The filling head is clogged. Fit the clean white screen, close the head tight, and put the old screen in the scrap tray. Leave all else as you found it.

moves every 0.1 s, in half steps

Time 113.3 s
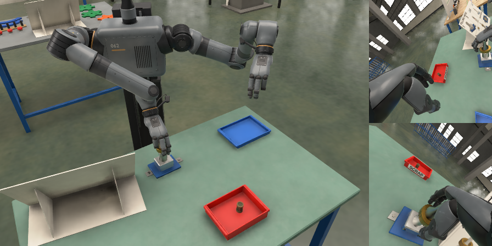C538 R469709481500600499540499408065t517506623i527587625m506587625r487540566e390604499 L558654494500600500530500596044t517484624i526423625m506423624r487460567e558664582

hold
hold
Rt500503500i500498500m500497500
Rt500506500i500496500m500495500
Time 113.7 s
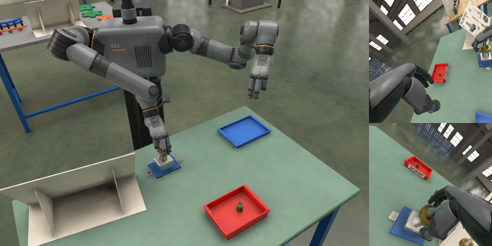C538 R469709481500600499539500408063t517507623i527586625m506586625r487540566e390604499 L559654494500600500530500596044t517484624i526423625m506423624r487460567e558664582

Ri500496500m500495500
Rt500505500i500496500m500495500
Rt500505500i500495500m500495500
Ri500495500m500495500
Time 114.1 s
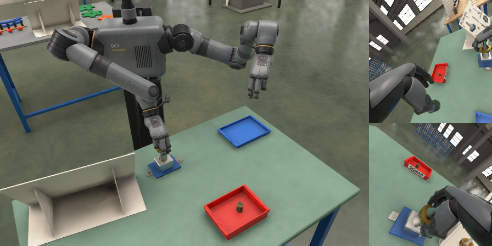C538 R469709481500600499539500408051t517513623i527581625m506580625r487540566e390604499 L559654494500600500530500596044t517484624i526423625m506423624r487460567e558664582

Rt500499500i500495500m500495500
Ri500495500m500500499
Rt500505500i500498500m500497499
R498500500500504500500t501518498i499493499m500492498r500500498
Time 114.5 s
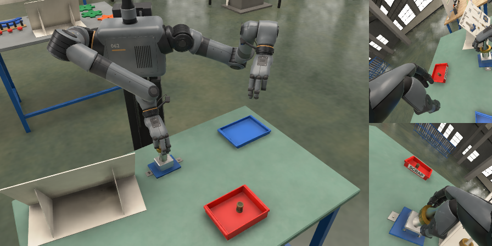C538 R469709481500600500539500408048t517513624i526578625m506578624r487540566e390604499 L559654494500600500530500596044t517484624i526423625m506423624r487460567e558664582

R498498500500510500500t502529494i499487497m500486496r500500497
R500498500500524500500t503531493i499484497m500485496
R500500500500542500500t503532492i499483496m500483495r500500497
R500498498500570500500r500500497
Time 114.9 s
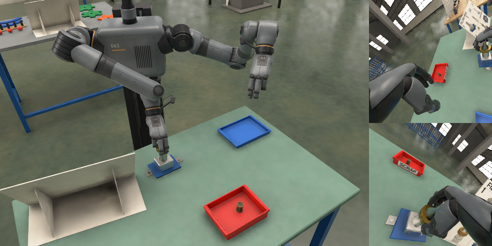C538 R469709481500600500521500402045t516516623i526577625m506577624r487540563e393606499 L559654494501600500530500596044t517484624i526423625m506423624r487460567e558664582

R500498498500596500500i499483497
R500500500500606500500m500484496r500500497
R500498500498608500500
R500500500498608500500
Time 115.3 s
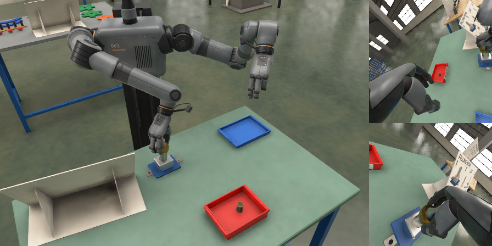C538 R469709481499600500439500421045t516515624i526577625m506577625r487540559e407614501 L559654494501600500530500596044t517484624i526423625m506423624r487460567e558664582

R500500500500606498500r500501498
R500500500500606498500
R500500500500608500500
R500500500500608500500r500501499
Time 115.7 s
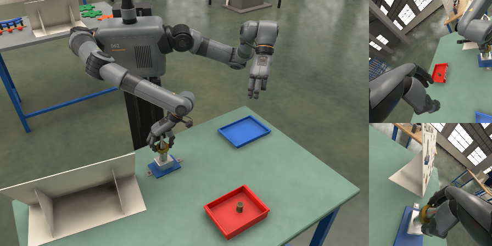C538 R469709481499600501400499491045t516516624i526577625m506577625r487541558e416627503 L559654494501600500530500596044t517484624i526423625m506423624r487460567e558664582

R500500500500606498500
R500500500498606498500
R500500500498606498500
R500500500500606498500e483528494
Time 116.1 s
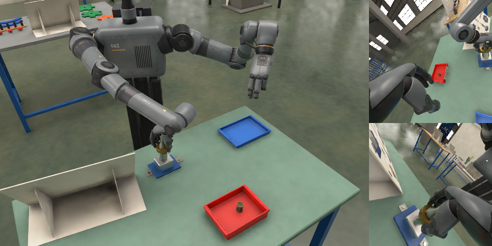C538 R469709481500600500425500566045t516516624i526577625m506577625r487542557e418638505 L559654494501600500530500596044t517484624i526423625m506423624r487460567e558664582

R500500498500606498500e465512482
R500500498498608500500
R500502498498608498500
R500502498500606498500
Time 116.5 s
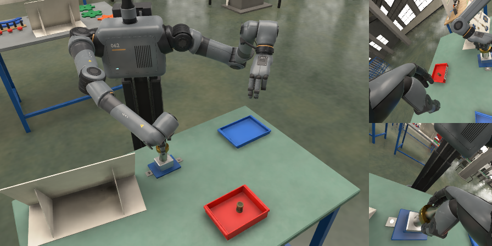C538 R469709481500600500496500600045t516516624i526577625m506577625r487542557e406641500 L559654494500600500530500596044t517484624i526423625m506423624r487460567e557663582

R500502498500608498500
R500502498498608498500
R500502500498608498500
R500502498498608498500
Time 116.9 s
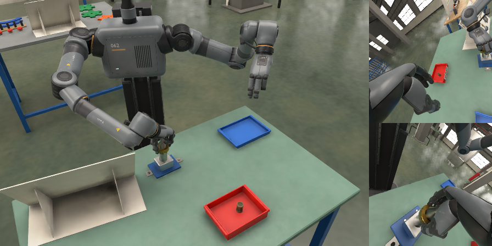C538 R469709481499600501570500571045t516516624i526577625m506577625r487542557e381643496 L558654494500600500530500596044t517484624i526423625m506423624r487460567e557664582

R500502498498606498500
R500502498498592498500
R500502500498572498500
R500502500498542498500
